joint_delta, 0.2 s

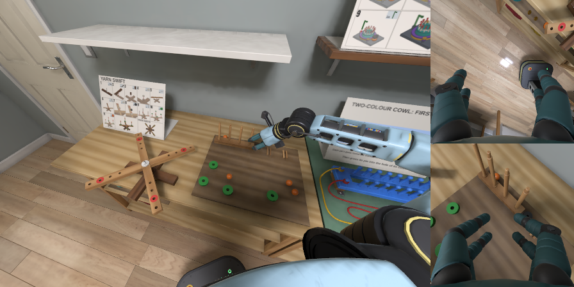R joints 86 91 -97 123 -109 49 -66, 483 -344 141, 54 14 -83, 24 -97 -1, 37, tips 19 -27 131, 19 26 131, -19 26 130, -19 -26 130. L joints 110 80 -91 83 -89 109 -87, 430 516 283, 0 0 -100, 0 -100 0, 112, tips 19 66 131, 19 -66 131, -19 -66 131, -19 66 131. Torso joints 692. Base. Head -19 46. Camera 128 -26 592, 65 -23 -73, -33 -94 0

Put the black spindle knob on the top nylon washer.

R486474500344707424169506t500497501i500504501m500504501r500497501 L500500500501498500501500 B500500500 E500500
